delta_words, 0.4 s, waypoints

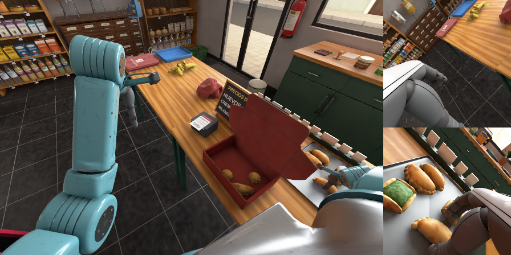R 594 647 299, 1 100 1, 81 -2 58, 55, tips 15 12 125, 21 82 125, 4 82 125. L -185 305 364, 0 100 0, 43 0 -90, 96, tips 15 12 123, 21 -106 124, 4 -106 125. Base. Head -26 46. Camera 687, 0 72 70, 100 0 0

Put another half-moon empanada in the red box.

R right 1 down 22 tipaway 0 open 1t500499500i500500500m500500500 L right 0 B500500500
